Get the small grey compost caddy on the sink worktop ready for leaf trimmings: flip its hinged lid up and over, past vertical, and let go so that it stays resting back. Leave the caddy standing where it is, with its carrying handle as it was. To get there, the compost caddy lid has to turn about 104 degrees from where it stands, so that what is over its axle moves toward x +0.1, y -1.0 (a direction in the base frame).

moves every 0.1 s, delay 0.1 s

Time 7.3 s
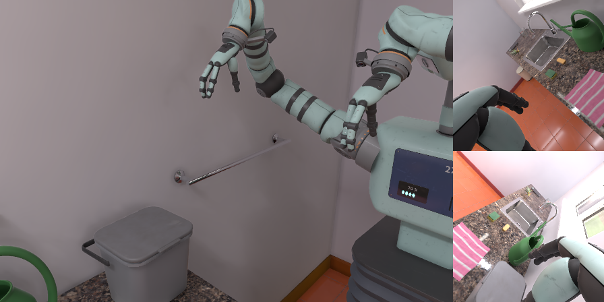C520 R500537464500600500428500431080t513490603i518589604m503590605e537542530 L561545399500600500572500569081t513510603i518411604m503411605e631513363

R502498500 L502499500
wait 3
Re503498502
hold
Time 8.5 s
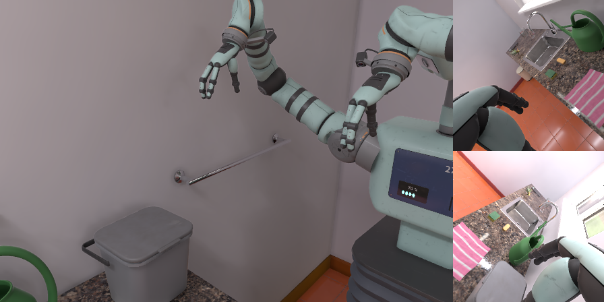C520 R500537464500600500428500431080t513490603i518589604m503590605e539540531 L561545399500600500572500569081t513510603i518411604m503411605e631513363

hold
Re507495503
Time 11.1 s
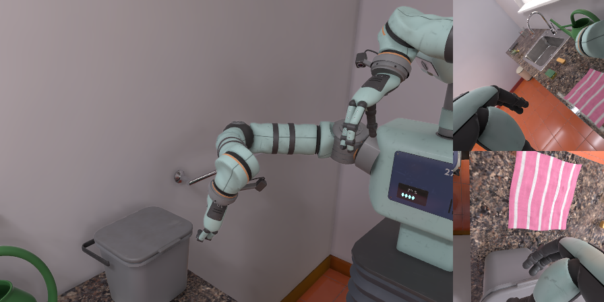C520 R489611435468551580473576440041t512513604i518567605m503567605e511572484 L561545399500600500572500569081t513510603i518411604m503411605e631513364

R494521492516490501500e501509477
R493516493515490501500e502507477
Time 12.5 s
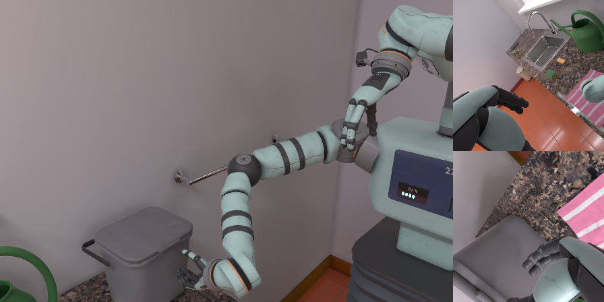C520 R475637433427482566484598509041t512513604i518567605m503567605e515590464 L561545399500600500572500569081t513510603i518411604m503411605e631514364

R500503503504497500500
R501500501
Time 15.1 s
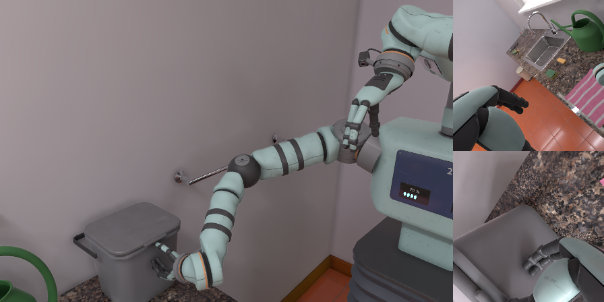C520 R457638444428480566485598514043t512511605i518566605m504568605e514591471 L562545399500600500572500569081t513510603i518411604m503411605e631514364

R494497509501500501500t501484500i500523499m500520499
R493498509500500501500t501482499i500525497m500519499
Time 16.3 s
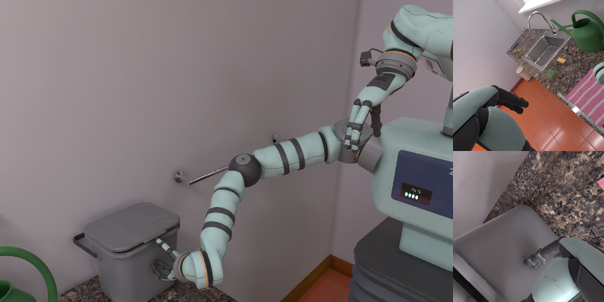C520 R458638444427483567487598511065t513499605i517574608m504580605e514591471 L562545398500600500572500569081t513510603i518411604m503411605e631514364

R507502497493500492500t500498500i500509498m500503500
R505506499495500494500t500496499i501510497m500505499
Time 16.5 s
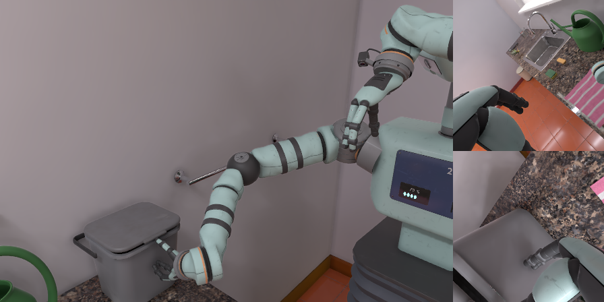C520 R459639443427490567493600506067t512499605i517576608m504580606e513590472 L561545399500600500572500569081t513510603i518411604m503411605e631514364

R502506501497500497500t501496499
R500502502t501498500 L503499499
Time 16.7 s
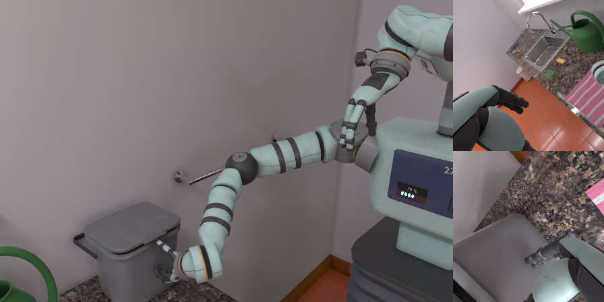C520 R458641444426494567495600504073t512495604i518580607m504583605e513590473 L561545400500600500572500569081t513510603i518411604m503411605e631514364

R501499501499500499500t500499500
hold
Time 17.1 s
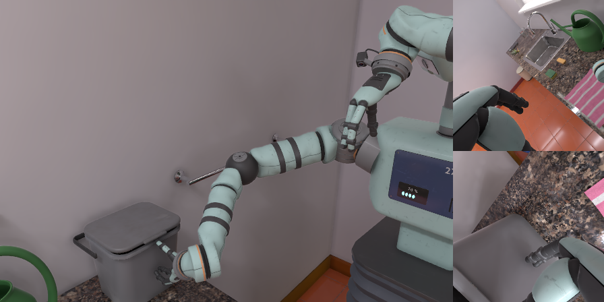C520 R458641444426495567496600503075t513494604i518580607m504584605e513590473 L561545399500600500572500569081t513510603i518411604m503411605e631514364

hold
L502498500
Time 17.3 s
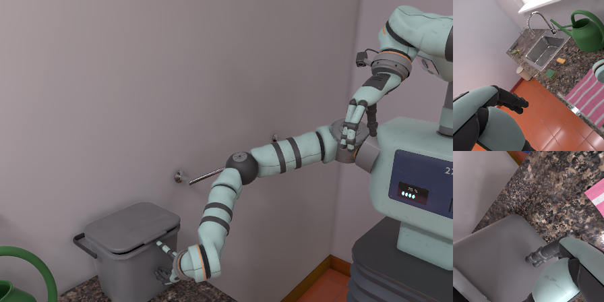C520 R458641444426495568496600503075t513495604i518580607m504584605e513590473 L561545400500600500572500569081t513510603i518411604m503411605e631514364

hold
R503496500
hold
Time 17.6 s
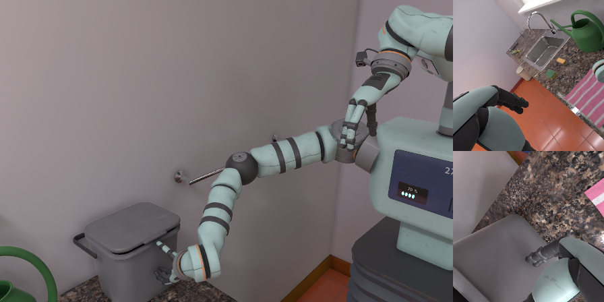C520 R458641444426495568496600503075t513495604i518580607m504584605e513590473 L561545399500600500572500569081t513510603i518411604m503411605e631513364

R503497500
hold
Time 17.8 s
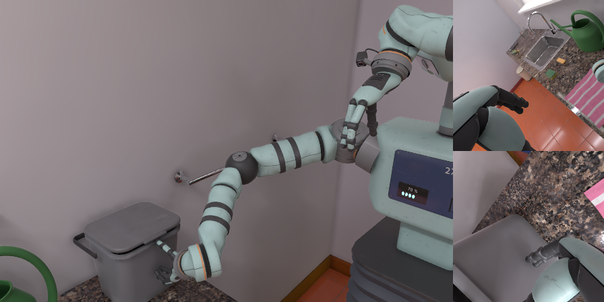C520 R459641444426495568496600503075t513495604i518580607m504584605e513590473 L561545399500600500572500569081t513510603i518411604m503411605e631513364

hold
R501497500m500501500
R501496501499500499500t500498500i500505498m500502500
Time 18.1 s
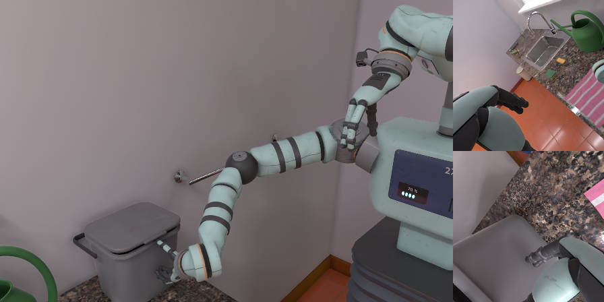C520 R459641444426495568496600503075t513495604i518580607m504584605e513590473 L561545399500600500572500569081t513510603i518411604m503411605e631513364

R501494501498500498500
R502488500496500496500
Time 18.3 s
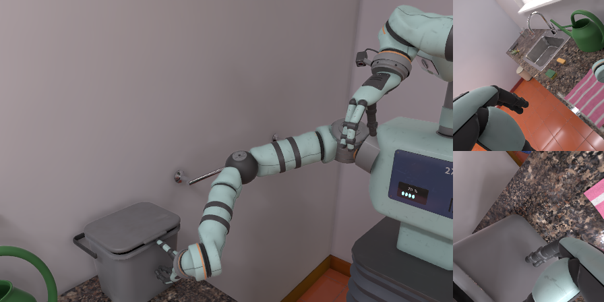C520 R459640444426497568497600502076t513494604i518581607m504585605e513589474 L561545399500600500572500569081t513510603i518411604m503411605e631513364

R503482499494500494500
R504479498491500491500
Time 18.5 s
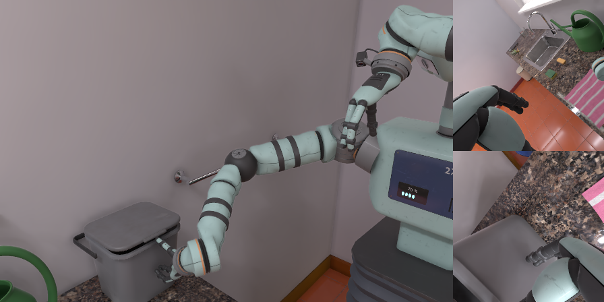C520 R459638444426502568501600499078t513493604i518582606m504586605e512586476 L561545399500600500572500569081t513510603i518411604m503411605e631513364

R504476497489500489500
R502469498488500489500
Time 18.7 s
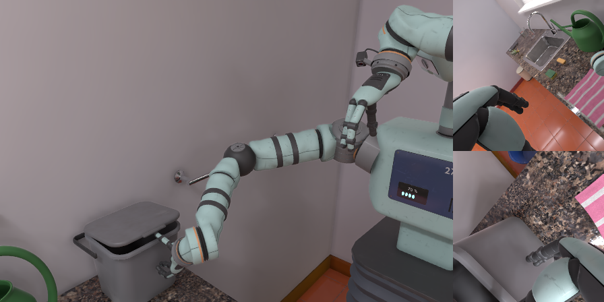C520 R459634443427512567509599491077t513493604i518582606m504586605e511583479 L561545399500600500572500569081t513510603i518411604m503411605e631513364

R500463500487500490500
R497459503486500490500
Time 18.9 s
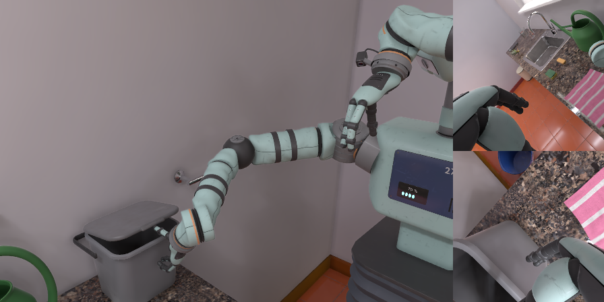C520 R459627443428525565517597482078t513493604i518582606m504586605e511578483 L561545399500600500572500569081t513510603i518411604m503411605e631513364

R494457506486500489500
R490455510487499490500
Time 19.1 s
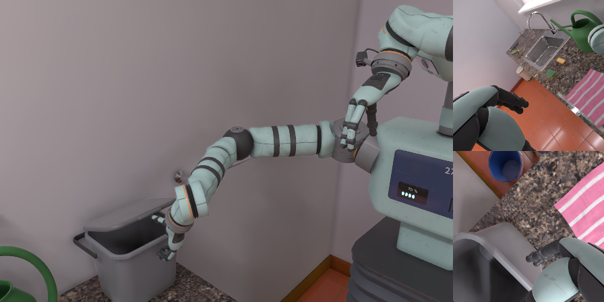C520 R458619443430537561525593471077t513494604i518582606m504586605e511573488 L561545399500600500572500569081t513510603i518411604m503411605e631513364

R485455514487499491500t500499500
R480458519490499494500
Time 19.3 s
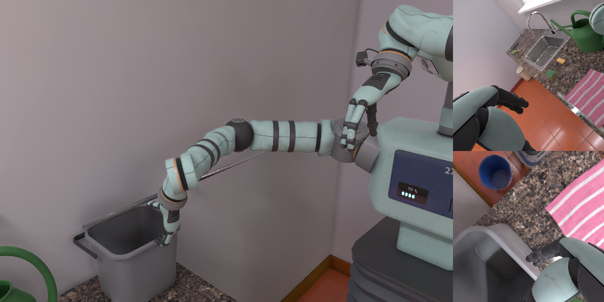C520 R456610446433548556532587463078t513493604i518582606m504586605e511568491 L561545399500600500572500569081t513510603i518411604m503411605e631514364

R476462523493499498500t500499500
R473467525495500501500
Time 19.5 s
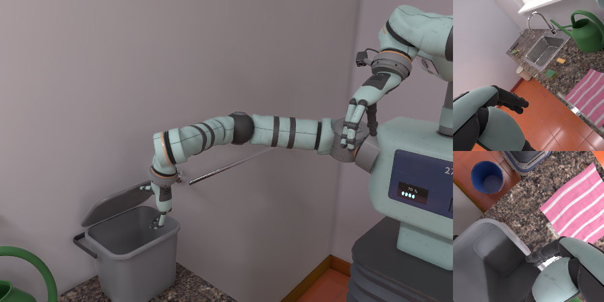C520 R450601450435555552536583457078t513493604i518582606m504586605e512566493 L561545400500600500572500569081t513510603i518411604m503411605e631514364

R470472527496500502500
R468477529496500503500
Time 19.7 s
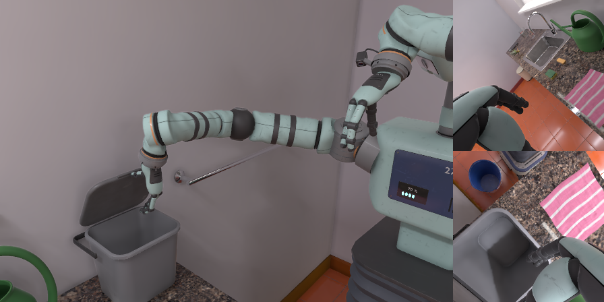C520 R444595456434557550535581453078t513493604i518582606m504586605e512564493 L561545399500600500572500569081t513510603i518411604m503411605e631514364

R467483530497500503500
R469488529498500503500
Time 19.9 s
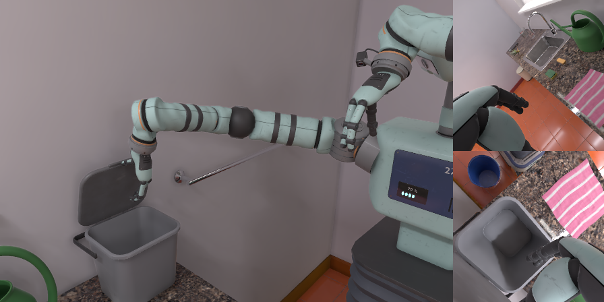C520 R436591462434558548534580450079t513493604i518582606m504586605e512563491 L561545399500600500572500569081t513510603i518411604m503411605e631514363

R474493525498500502500
R482496517499500502500
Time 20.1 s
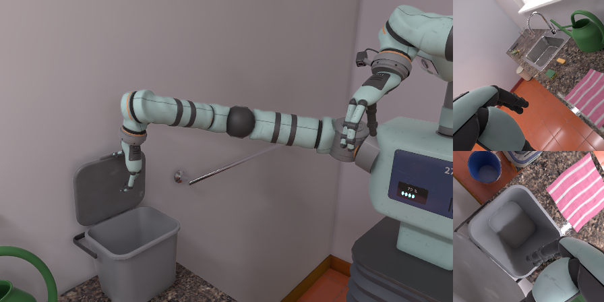C520 R429589469433558546533579449079t513493604i518582606m504586605e512562487 L561545400500600500572500569081t513510603i518411604m503411605e631514363

R490498510500500502500
R497498504
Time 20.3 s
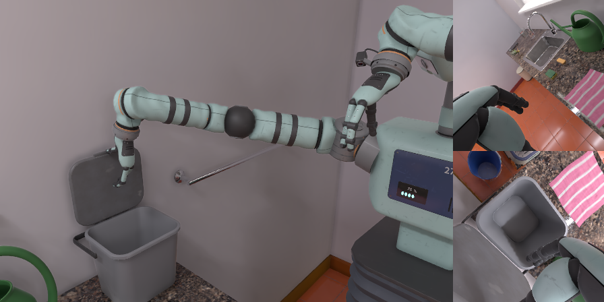C520 R425589472433558546533579448079t513493604i518582606m504586605e512561484 L561545399500600500572500569081t513510603i518411604m503411605e631514363

hold
hold
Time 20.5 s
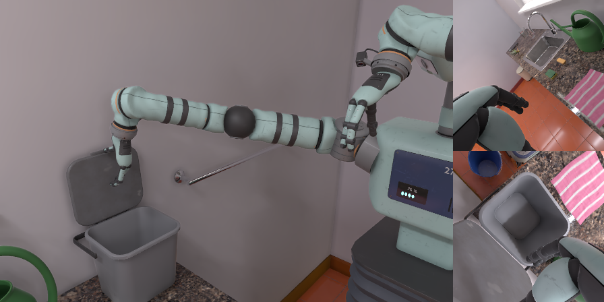C520 R424589472432558546532579448079t513492604i518582606m504586605e512561484 L561545399500600500572500569081t513510603i518411604m503411605e631514363

hold
hold
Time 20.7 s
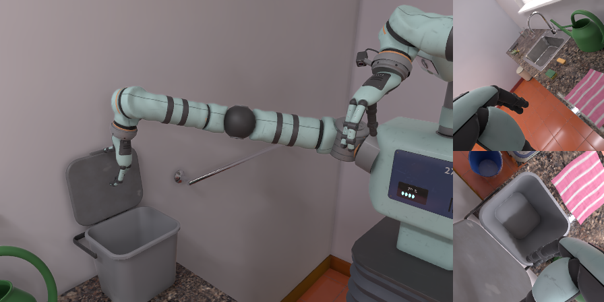C520 R425589473432557546532579448079t513492604i518582606m504586605e512561484 L561545399500600500572500569081t513510603i518411604m503411605e631514363

hold
R503499500
hold
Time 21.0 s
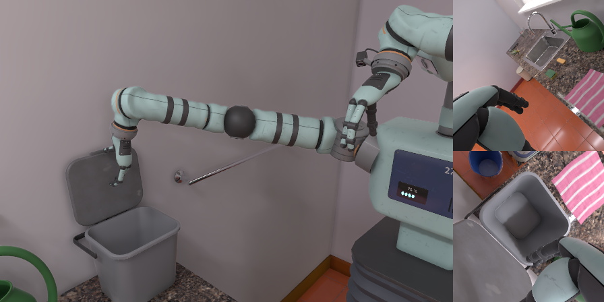C520 R424589473432557546532579448079t513492604i518582606m504586605e512561484 L561545399500600500572500569081t513510603i518411604m503411605e631514363

hold
hold
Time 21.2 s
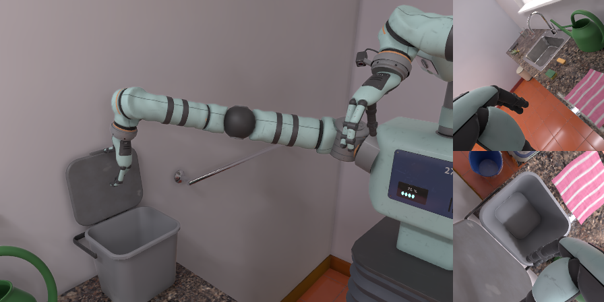C520 R425589473432557546532579448079t513492604i518582606m504586605e512561484 L561545399500600500572500569081t513510603i518411604m503411605e631514363

R507494497499500499500
R512492493498499497500
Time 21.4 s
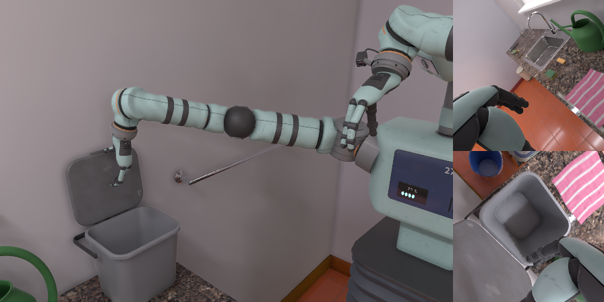C520 R425588472433558546533579448079t513492604i518582606m504586605e512561485 L561545399500600500572500569081t513510603i518411604m503411605e631514363

R519503489496499495500
R524518487496499493500e499508520
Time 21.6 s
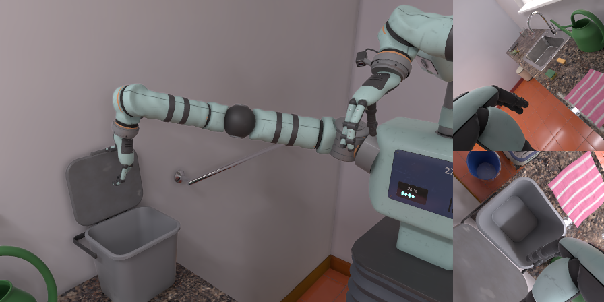C520 R429589469434562543536576446079t513492604i518582606m504586605e512562487 L561545399500600500572500569081t513510603i518411604m503411605e631513363

R523530489496498492500e501514520
R519539492496498493500e499517516
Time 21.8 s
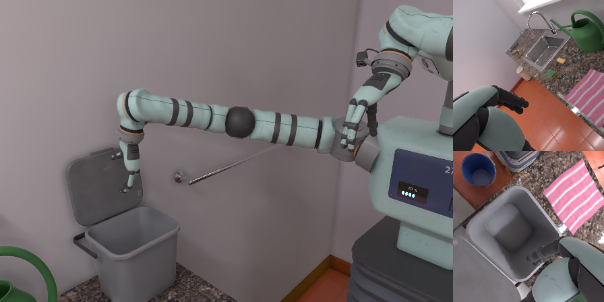C520 R433595467437566541540573445079t513492604i518582606m504586605e512564493 L561545399500600500572500569081t513510603i518411604m503411605e631513363

R515544494496499493500
R513542494496499494500
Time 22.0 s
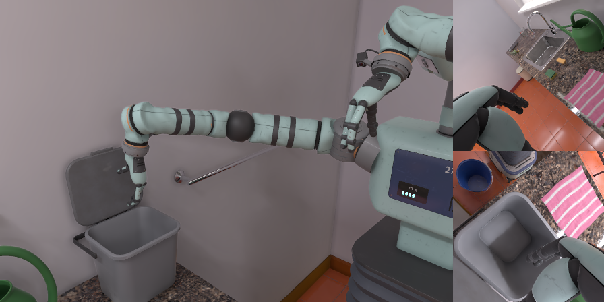C520 R436605465440570539544569443079t513492604i518582606m504586605e512569495 L561545400500600500572500569081t513510603i518411604m503411605e631513363

R513543493496499494500
R513540492496499493500
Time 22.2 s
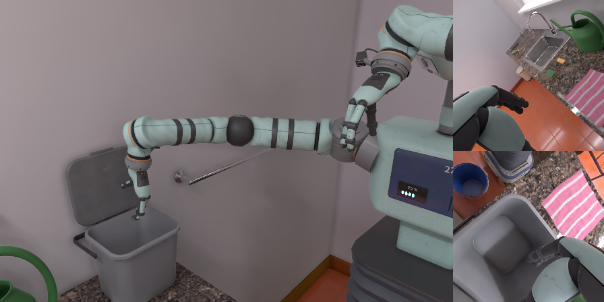C520 R439615464443574536548566442079t513492604i518582606m504586605e512573497 L561545399500600500572500569081t513510603i518411604m503411605e631513363

R514531491496499493500
R515521490496499494500
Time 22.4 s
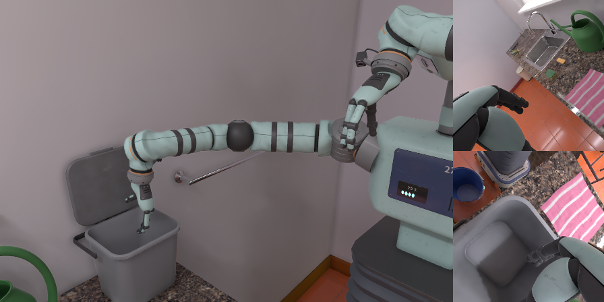C520 R441623462447578534552561440079t513492604i518582606m504586605e512576497 L561545399500600500572500569081t513510603i518411604m503411605e631513363

R518510488
R522501486499499499500
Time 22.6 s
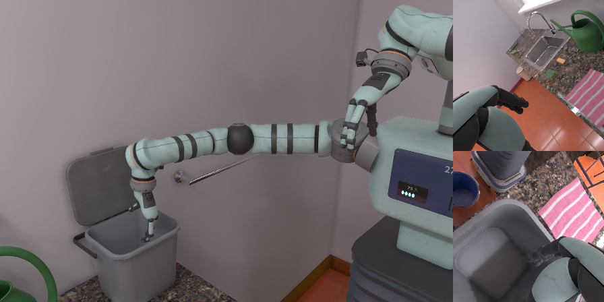C520 R445626459449580532553559439079t513492604i518582606m504585605e512578498 L561545399500600500572500569081t513510603i518411604m503411605e631513363

R524498486
R523498487m500501500
